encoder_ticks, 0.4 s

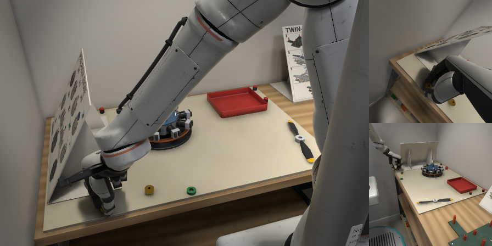R joints -59 12 130 -80 30 99, 389 394 33, 0 0 -100, 96 27 0, 14, tips 22 49 176, 34 85 178, 9 84 178, -14 57 91, -30 55 82. Torso joints 508. Base. Camera -248 370 628, 82 -24 -52, -29 -96 -2
1382,2186,3531,1143,2385,3178,14,22,49,176,34,85,178,9,84,178,-14,57,91,-30,55,82,508,0,0,2048

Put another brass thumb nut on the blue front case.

1408,2133,3539,1224,2389,3066,1,23,63,172,33,78,176,9,76,175,-14,57,85,-29,56,77,508,0,0,2048
